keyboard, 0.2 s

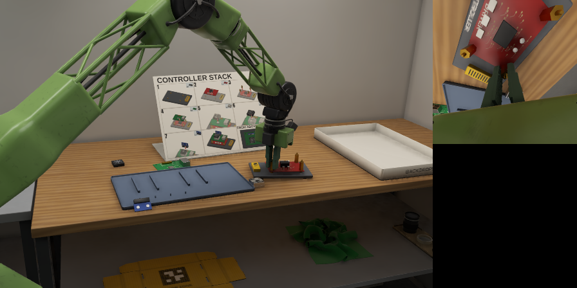R 186 556 1348, 0 100 0, 80 0 -60, 12. Base. Camera 1402, 1 33 94, 100 -2 0

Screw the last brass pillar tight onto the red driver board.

> r1 q3 z14
